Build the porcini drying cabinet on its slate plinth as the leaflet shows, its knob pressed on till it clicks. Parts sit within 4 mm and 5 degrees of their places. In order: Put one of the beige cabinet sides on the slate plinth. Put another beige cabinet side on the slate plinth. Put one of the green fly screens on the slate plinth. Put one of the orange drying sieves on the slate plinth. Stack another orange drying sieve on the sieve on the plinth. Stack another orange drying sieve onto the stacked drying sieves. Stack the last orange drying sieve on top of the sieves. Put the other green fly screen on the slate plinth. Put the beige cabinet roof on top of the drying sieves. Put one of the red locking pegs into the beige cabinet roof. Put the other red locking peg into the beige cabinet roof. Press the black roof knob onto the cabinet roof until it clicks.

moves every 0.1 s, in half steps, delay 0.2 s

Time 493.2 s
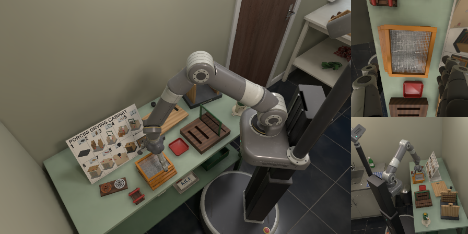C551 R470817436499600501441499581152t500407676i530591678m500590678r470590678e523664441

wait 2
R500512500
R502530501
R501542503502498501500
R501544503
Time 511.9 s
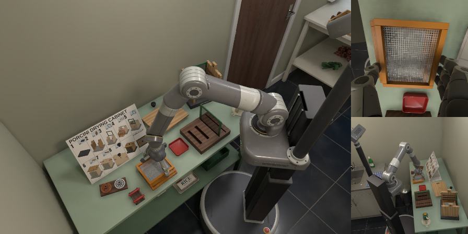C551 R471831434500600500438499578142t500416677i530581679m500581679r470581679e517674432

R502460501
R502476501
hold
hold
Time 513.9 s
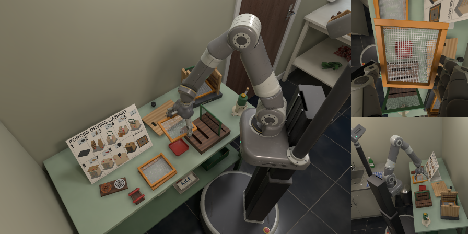C551 R509785476487599505445488583142t500415677i530581679m500581679r470581679e563631451

R569492578
R569498578502504496500
R569500578503506495500
R569500578503504495500
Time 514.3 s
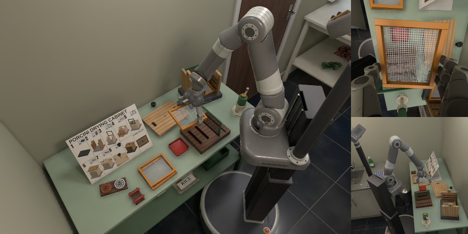C551 R524783493489599507447488584142t500415677i530581679m500581679r470581679e572629458

R568498577505504496500
R569498578506504497500
R569500578505504498500
R569500578507504499500
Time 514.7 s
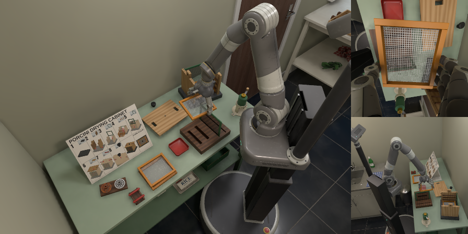C551 R539783511492599510449487585142t500415677i530581679m500581679r470581679e577629464

R569500578508504498500
R569500578508504498500
R568506575507504499500
R563524573504506500500t500526504i500485503m500485503r500485503
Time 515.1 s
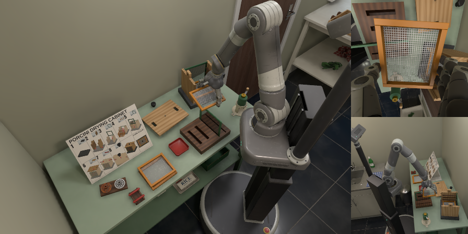C551 R553783527493599514451484586142t500415677i530581679m500581679r470581679e581630470

R556546564499506497500
R537572545491504495500e501552587
R517592523485504494500
R504600509480504494500
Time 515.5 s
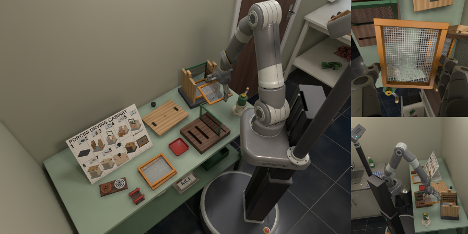C551 R566793542495599513454486588142t500415677i530581679m500581679r470581679e585638487

R499594506482502495500
R492566514488502496500
R489536524
R491514516500500500500
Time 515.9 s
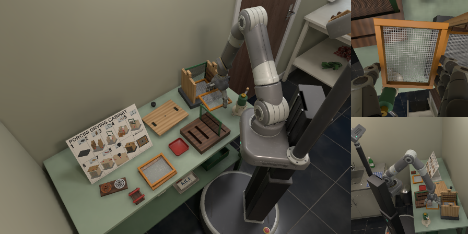C551 R566813545499600500456500590142t500415676i530581679m500581679r470581679e580654504

hold
R500498500
hold
R499500502
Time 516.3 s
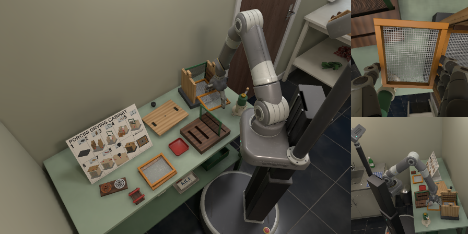C551 R565815547499600500456500590142t500415676i530581679m500581679r470581679e579657506

R496500507
R492498514502502501500
R490498522
R488498527
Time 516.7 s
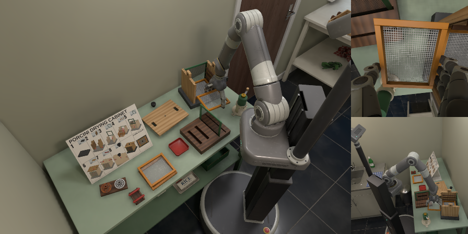C551 R565815549499600500456499590142t500415676i530581679m500581679r470581679e579657506

R482500538
R476500549
R472500556
R471500559
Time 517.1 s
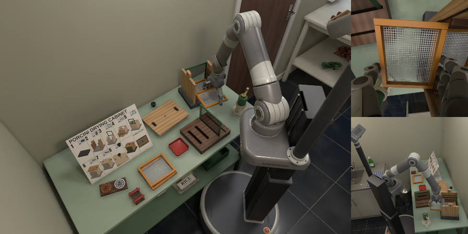C551 R561815557499600500456499590142t500415676i530581679m500581679r470581679e577661509

R471500559
R471500559
R473502554
R480506546
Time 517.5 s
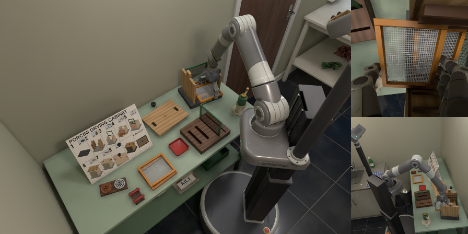C551 R555815569499600500456500590142t500415676i530581679m500581679r470581679e574666512

R484508534
R489508526
R493504512
R498502504
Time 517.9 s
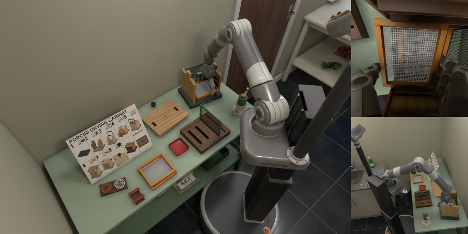C551 R550816579499600500456500590142t500415676i530581679m500581679r470581679e572674516

hold
hold
Rt500513504i500493502m500493502r500493502
Rt500501500i500500501m500500501r500500501
Rt500499500i500502500m500502500r500502500
